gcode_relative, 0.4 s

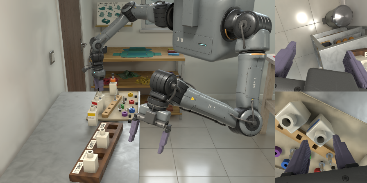R 201 -689 997, 0 0 -100, -1 -100 0, 45. L 490 220 1142, 33 1 -94, 50 -85 17, 94. Camera 967 874 1640, -52 -77 -36, -82 57 -1

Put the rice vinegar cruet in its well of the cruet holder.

T1 G91 G1 X0.2 Y1.3 Z-23.0
